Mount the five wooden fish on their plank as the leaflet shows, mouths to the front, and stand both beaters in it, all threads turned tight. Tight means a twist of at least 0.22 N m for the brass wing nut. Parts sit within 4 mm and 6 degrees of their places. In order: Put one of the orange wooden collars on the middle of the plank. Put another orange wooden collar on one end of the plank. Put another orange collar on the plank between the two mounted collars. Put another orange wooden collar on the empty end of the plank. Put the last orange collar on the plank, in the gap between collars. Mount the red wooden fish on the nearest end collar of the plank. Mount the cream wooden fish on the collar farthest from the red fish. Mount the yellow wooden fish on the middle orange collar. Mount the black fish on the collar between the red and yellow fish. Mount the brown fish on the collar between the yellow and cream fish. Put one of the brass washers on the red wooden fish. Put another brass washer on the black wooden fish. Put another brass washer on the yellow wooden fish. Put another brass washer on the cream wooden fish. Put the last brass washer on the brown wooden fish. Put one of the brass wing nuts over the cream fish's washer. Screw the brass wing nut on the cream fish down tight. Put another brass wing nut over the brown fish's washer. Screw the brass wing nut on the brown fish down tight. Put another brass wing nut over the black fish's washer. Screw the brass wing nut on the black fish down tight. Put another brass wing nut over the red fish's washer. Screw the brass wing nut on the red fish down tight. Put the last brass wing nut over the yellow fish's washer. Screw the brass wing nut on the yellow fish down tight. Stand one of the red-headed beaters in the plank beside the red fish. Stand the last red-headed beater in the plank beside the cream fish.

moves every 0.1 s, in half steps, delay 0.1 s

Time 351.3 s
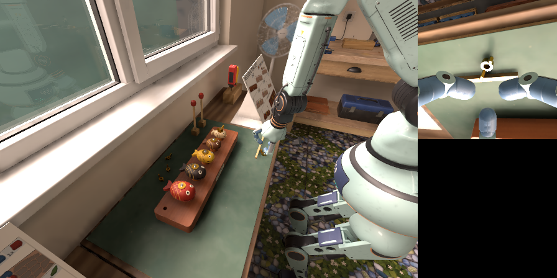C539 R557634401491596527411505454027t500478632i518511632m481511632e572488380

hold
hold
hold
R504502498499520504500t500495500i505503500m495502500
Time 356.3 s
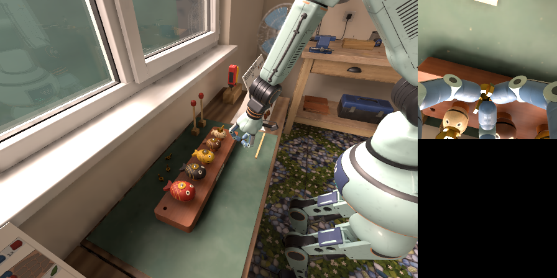C539 R529623400482597519437503422011t500484633i510506632m490506632e575484377

R448480499500474500500
R436476498500470500500
R422474498502462501500
R417476498502460501500
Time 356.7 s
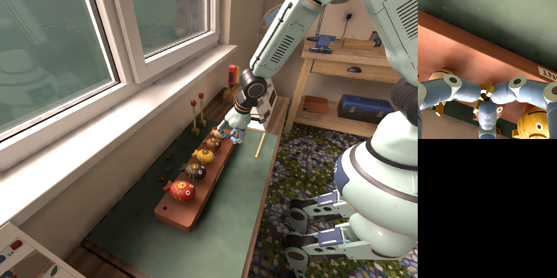C539 R515618400478596514457504410011t500484633i510506632m490506632e574485376

R429486498502468501500
R451496498501478503500
R477500499501488503500
R493500500
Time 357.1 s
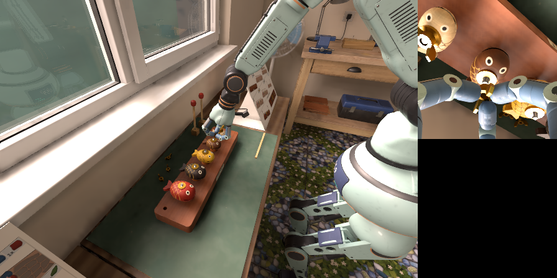C539 R503616399475596511473504404011t500484633i510506632m490506632e571488376

hold
Ri493494494m506494495
R500500500501500498500
R497502501509500494500
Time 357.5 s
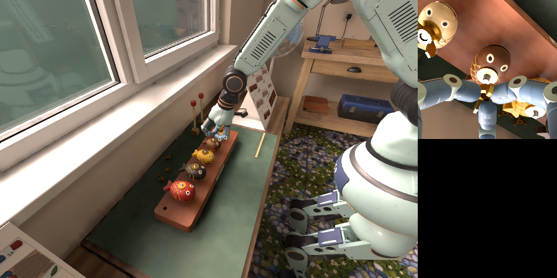C539 R503616399475596511473504404011t500484633i510506632m490506632e571488376

R493504503514500490500
R493502503512500493500
hold
hold
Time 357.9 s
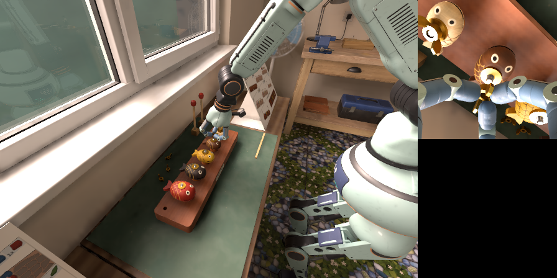C539 R502617400479596518474513404011t500484633i510506632m490506632e569489375

hold
R503504499
R503508499
R501510498
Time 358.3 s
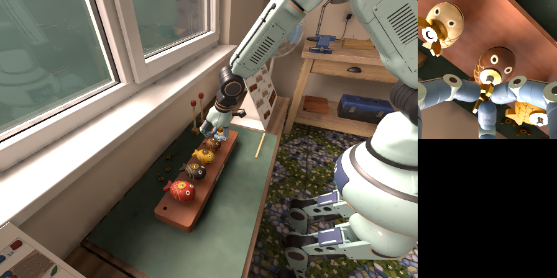C539 R502617400479596518474513404011t500484633i510506632m490506632e568490375

R500512500
R500512500
R500510500
R500506500
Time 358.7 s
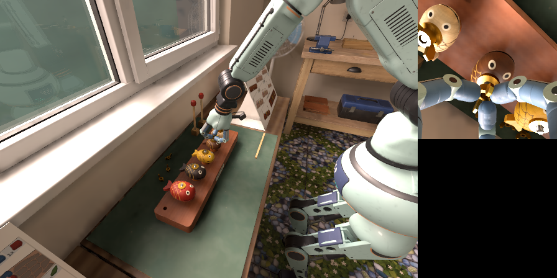C539 R503620400479596518474513404011t500484633i510506632m490506632e567491375

R500504500500504500500
R500502500500528500500i495494495
R497502501500556500500
R497502501500582500500
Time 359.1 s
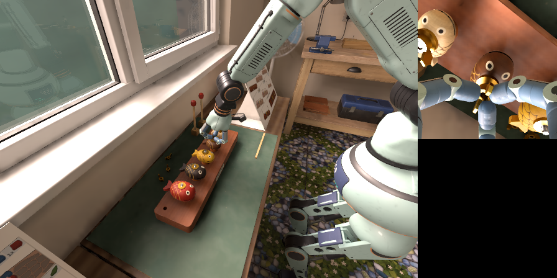C539 R502620400484596522454513412010t500484633i511505632m490506632e566492374

R496502502500600500500
R495502504500610500500
R497502505500610500500
R498502506500612500500t500508495m504493496
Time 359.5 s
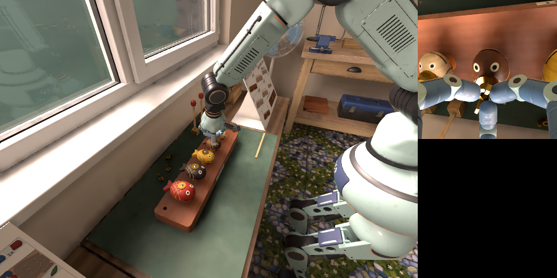C539 R502620400504596527405512471011t500484633i511505632m491507632e560499372

R498504506502610501500
R500504507503606499500
R500502507500600500500i493496496
R501502506500582500500
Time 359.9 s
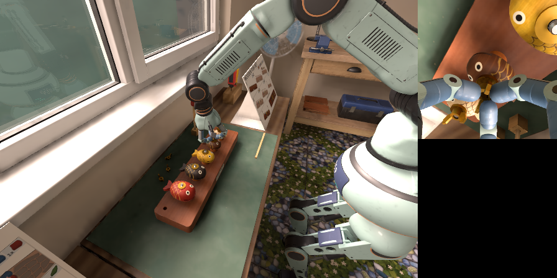C539 R502620401523596516413512548011t500484633i511505632m491506632e555507376

R501502506500560500500
R502502504500534500500
hold
hold
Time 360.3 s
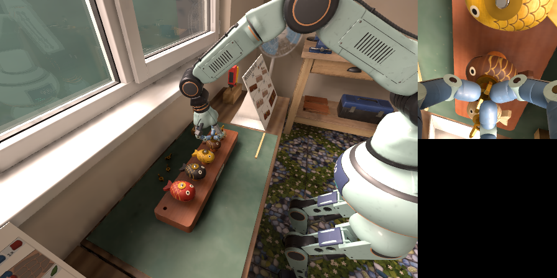C539 R502620401526596509431513571010t500484633i511505632m491506632e554509378

R501500503
R501496503
hold
hold
R500500500500500500500t500508494i493497496m503492496
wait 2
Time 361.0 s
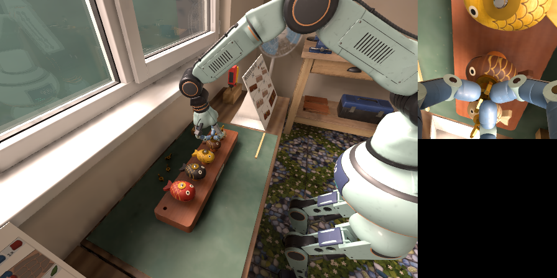C539 R502620401527596509431513571010t500484633i511505632m490506633e554510378

hold
Rt500507495i495497496m504495496
R502498501t500503498i498499499m501497499
R503496502t500499500i501500500m499500500
Rt500497500i503501500m497501500
Rt500495500i504502500m495502500
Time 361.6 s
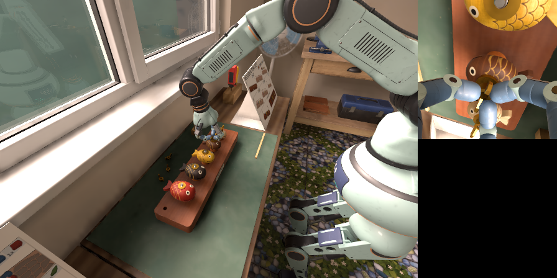C539 R502620401527596509431513571011t500484633i512505633m491506633e554509378

Rt500486501i513509500m484508500
Rt500483503i518512505m478512504
Rt500486503m483510504
hold
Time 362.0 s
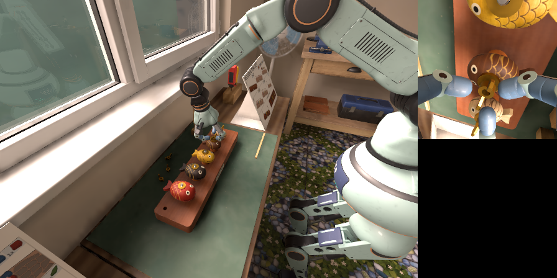C539 R503620401527596509431513571044t500469635i525514635m474515635e554509378

hold
hold
hold
R499498502
R499494502
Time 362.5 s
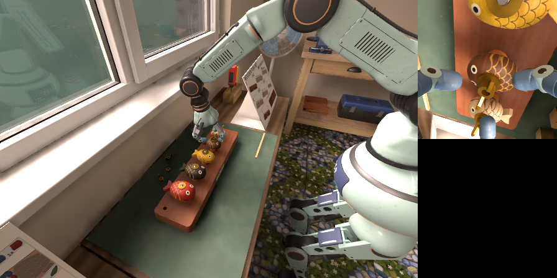C539 R503620401527596509431513571056t500464637i531517637m469518637e554509378

R500488500499498502500
R500484500498496503500
R500480500496492507500
R497480501491480513500
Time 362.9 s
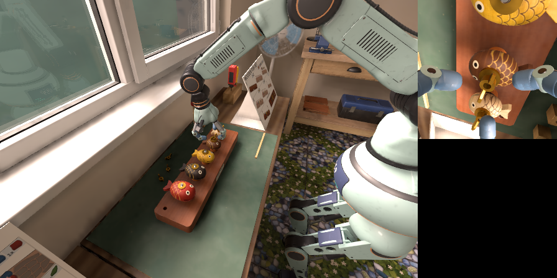C539 R502616401523597508428512568056t500464637i531517637m469518637e556506378

R496480502487470520500
R496484502487466523500
R496490502487466523500
R496496502489472519500
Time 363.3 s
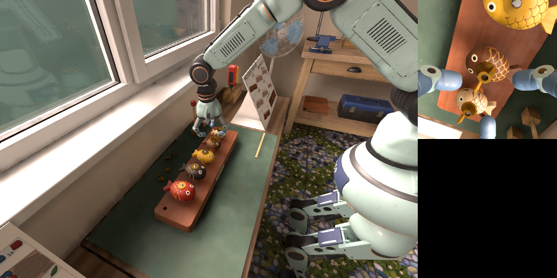C539 R501613402506600503412504548056t500464637i531518637m469518637e563498379

R499498502494480513500
R499498502497490508500
hold
hold
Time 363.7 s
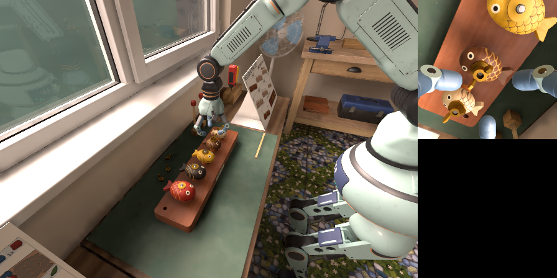C539 R500613402499600500408499539056t500464637i531518637m469518637e565495380

R492502494t500499501i502502502m498501503
R483502489t500494508i506504508m494503509
R479508491
R480514494
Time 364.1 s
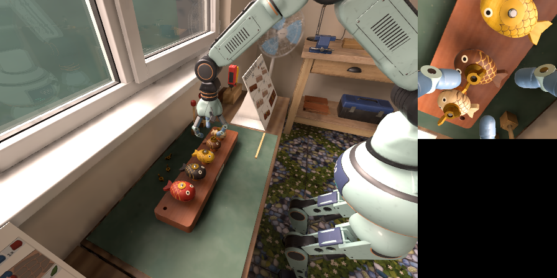C539 R497613400500600500408500539067t500459643i536521643m463521644e563497379

R485518497
R494518498
R489512495
R478504493t500499501
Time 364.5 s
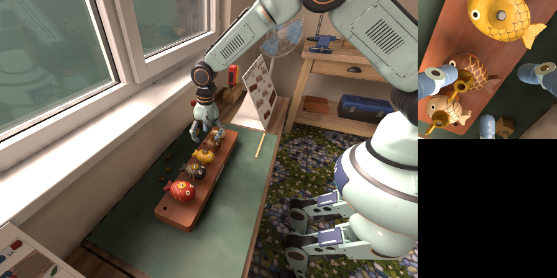C539 R495617399500600500408500539069t500458645i537522645m463521646e560501379

R470500502
R466500516
R473500530500500500500
R483502539
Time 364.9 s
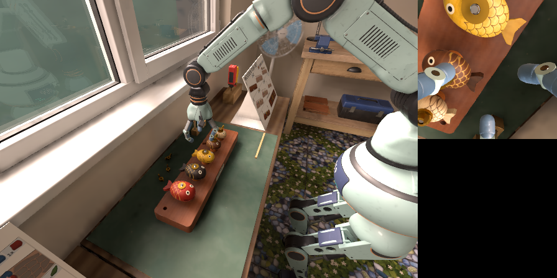C539 R488617402500600500408500539072t500455646i537522645m463521646e557506381

R504502541t500503499
R522500536t500503499
R537500524t500502499
R544500506
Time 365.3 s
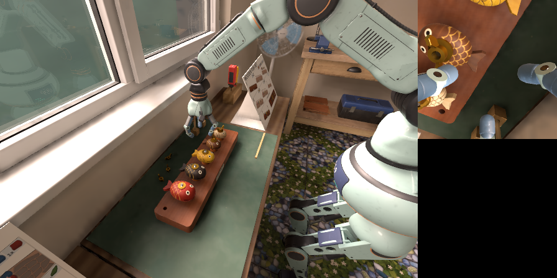C539 R492617409500600500408500540068t500459645i537522645m463521646e559505384

R540500486
R530500469t500497501
R513502458t500496501
R496502456t500495501
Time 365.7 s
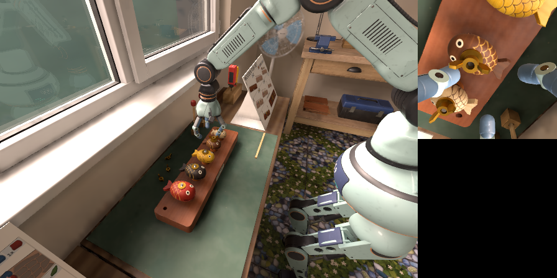C539 R498617404500600500408500539068t500460645i537522645m463521646e562500382

R476500464
R461500479t500497501
R458500498
R461502515t500502500
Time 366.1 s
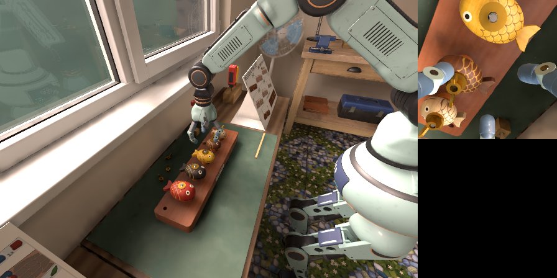C539 R491617399500600500408500539073t500452646i537522645m463521646e558503379

R472502532500500500500t500504500
R487500542t500505499
R508500542t500506499
R526500537t500506499
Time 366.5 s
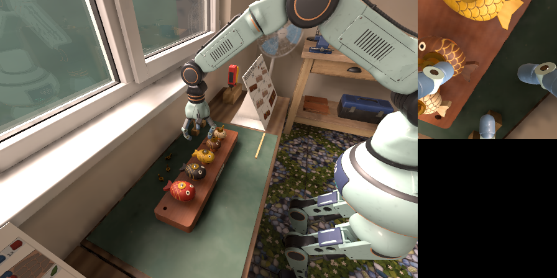C539 R488617407500600500408500539071t500456646i537522645m463521646e557507383

R539500521
R544502503
R538502482
R528500468t500497500
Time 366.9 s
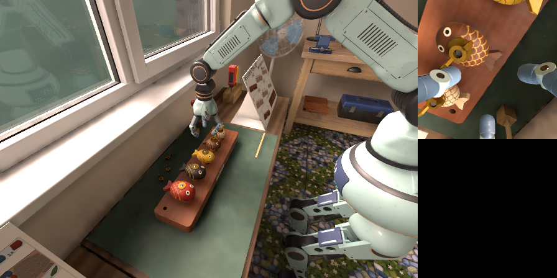C539 R497617408500600500408500539067t500462645i537522645m463521646e561502383

R511500459t500495501
R492500458t500495501
R474500466t500495501
R461500479t500497500
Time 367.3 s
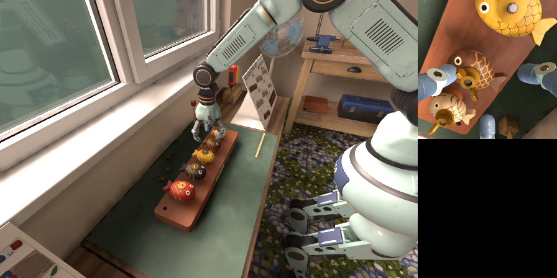C539 R496617400500600500408500539071t500456646i537522645m463521646e560501380

R457502500
R461502519
R475502534t500504500
R491500542
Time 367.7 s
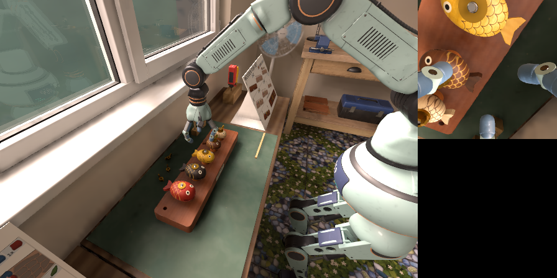C539 R488618403500600500408500539073t500452646i537522645m463521646e557507381

R510500543t500506499
R526500537t500505499
R538500518t500503499
R544500498
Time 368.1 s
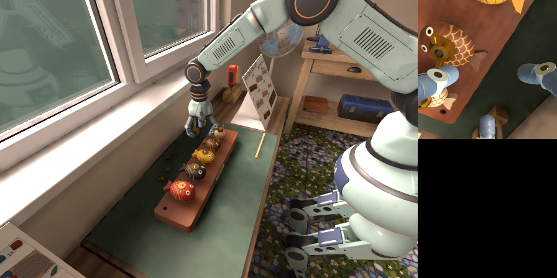C539 R492618410500600500408500539068t500460645i537522645m463521646e559505384

R538502479t500498501
R527502467t500496501
R508500460t500495501
R490500457t500495501
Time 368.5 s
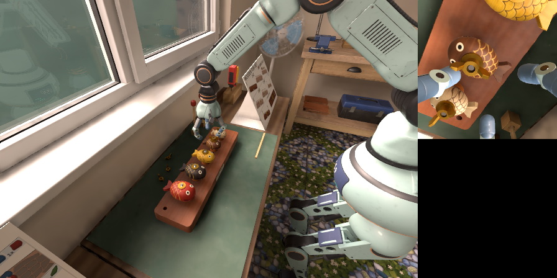C539 R498618404500600500408500539068t500460645i537522645m463521646e561500381

R472500467t500495501
R461500483
R457502503
R461502522t500502500
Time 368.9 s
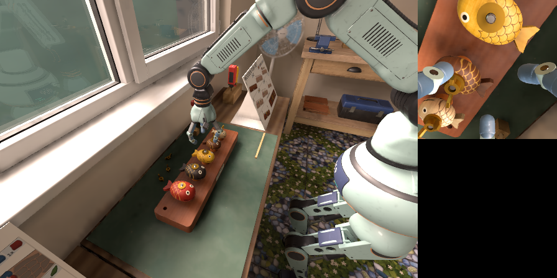C539 R491618399500600500408500539073t500452646i537522645m463521646e558504379

R476502537t500504500
R493502543t500505499
R512500539t500506499
R526498534t500505498i495497493m505497493
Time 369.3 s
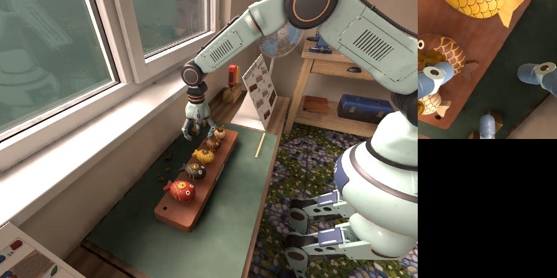C539 R489618407500600500408500539070t500457645i537522645m463521646e557508383

R521490523t500508494i489494488m510494487
R511482512500498500500t500510489m510494488
R519482489500488500500t500510489i497498494m503498494
R534486467500476500500t500507493i498498498m503499498
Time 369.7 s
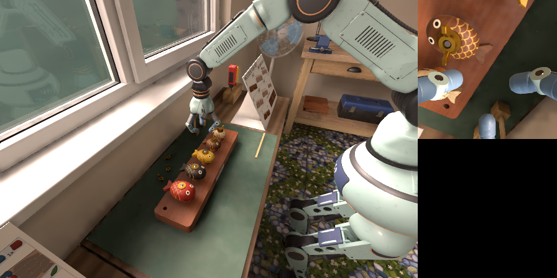C539 R493615410500600500407500536047t500468636i527516634m473515633e560503384

R541496460500470500500t500502501i500499500m501500500
R542506463500472500500t500496505i496498497m505498497
R533508469498478499500t500496503i498499499m501499499
R523506477498484499500t500500497m501499499
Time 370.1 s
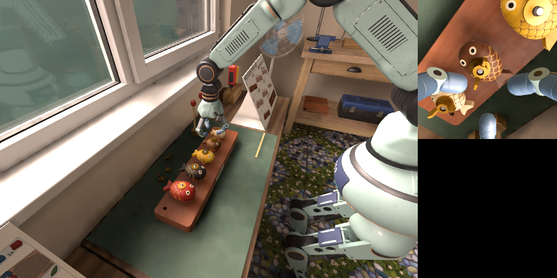C539 R501615402500600500401500516044t500467638i525514632m476514632e564496380

R512504489i496498499m503498499
R504502498501498498500t500504496i500500501m499500501
Rt500501498i498499499m502499499
R500500500t500501499i502501501m498501501
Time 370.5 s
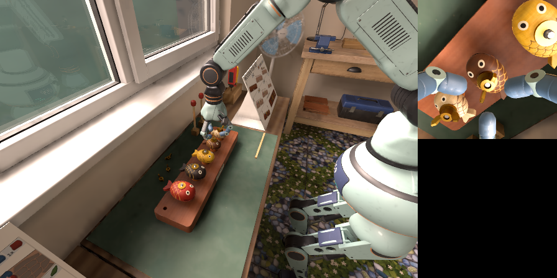C539 R503616400500600500401500513040t500470633i523513632m476514632e564496379

R500500500500498500500t500506500i496498501m504498501
R500506500499486502500i496498501
R499512502499478502500
R499518502500484500500t500501499i497498498m503498498
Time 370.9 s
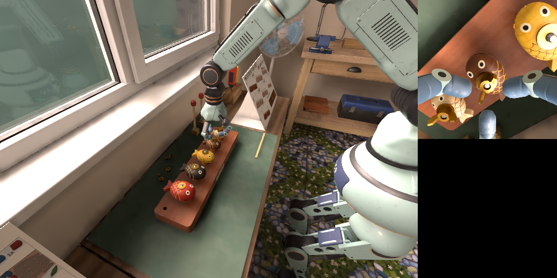C539 R503617400500600500400500504032t500476633i520512633m479512633e564496380

R500520500t500506497i491495495m509495495
R501520498t500500499i497498498m503498498
R500516500t500504497i493496496m507496496
R500510500t500498502i505502503m496502503
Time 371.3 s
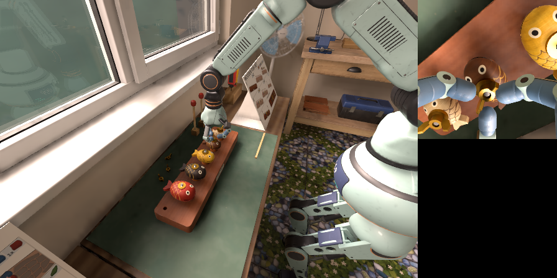C539 R503621400500600500400500501022t500478631i515509630m485509630e562499380

R502506501t500499502i506503504m495503504
Ri508504504m493504504
R500500500i503502502m497502502
Rt500506500i495497500m504497500
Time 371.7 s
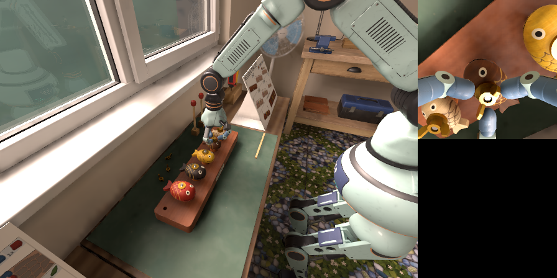C539 R503622400500600500400500501031t500478633i521512633m480512633e562499380

Ri495497499
Ri495497499m505497499
Rt500504500i495497499m505497499
Rt500503500i495497500m501500500
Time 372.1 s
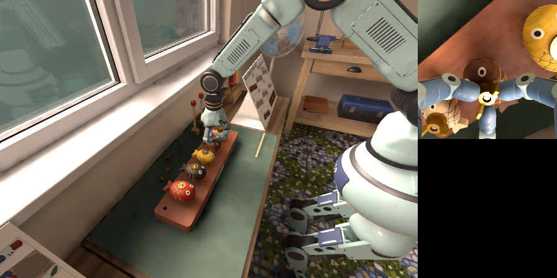C539 R503622400500600500400500501019t500484633i515509633m485509633e562499380

Rt500503500
Rt500499500i495497500
Ri495496499
Ri495496499
Ri497497499
Rt500508495i490493491m510494493
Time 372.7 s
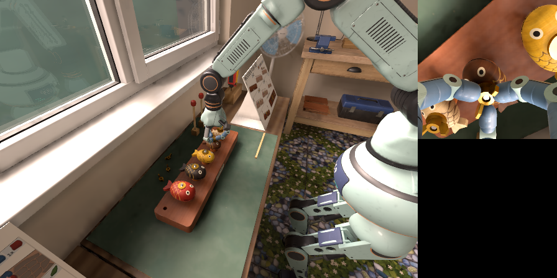C539 R502622400500600500400500501015t500484633i511507634m485509633e562499380

Rt500515490i481488482m519489485
Rt500519486i475484473m523486478
Rm521486480
Rt500515490i478486478m517487485
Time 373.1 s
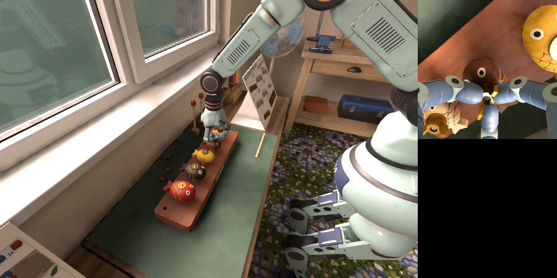C539 R503622400500600500400500501011t500487631i510507634m489509631e562499380

Rt500513491i479487480m515488487
Rt500513492i480488481m514488488
R500500500500504500500t500514490i478487478m516487485
R500500500500530500500t500516489i476486475m518486483
R499500502500562500500t500517488i475485473m519485482
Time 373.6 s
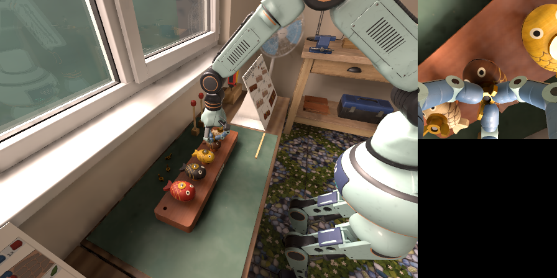C539 R503622400500600500401500511011t500487631i510507634m489509631e562499380

R497500501499586502500m519485481
R497500501499602502500t500518487i474485472m519484481
R496500502500610500500
R496500502500610500500
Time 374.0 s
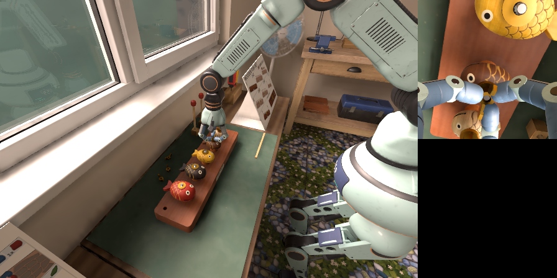C539 R502622400500600500434500575011t500486632i511506634m490509631e562499381

R495500504502608501500i474486471
R495500504502608501500
R494500506502600501500
R494500506502586501500
